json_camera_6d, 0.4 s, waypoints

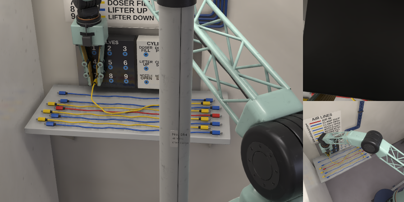R -220 -87 1808, 2 84 55, 99 4 -11, 22. Camera 856, -1 -88 -48
{"arm": {"position": [-0.220, -0.087, 1.808], "rotation": [0.114, -0.547, 0.829, 0.993, 0.045, -0.108], "gripper": 0.022}}

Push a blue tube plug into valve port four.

{"arm": {"position": [-0.221, -0.094, 1.800], "rotation": [0.114, -0.547, 0.829, 0.993, 0.042, -0.109], "gripper": 0.022}}
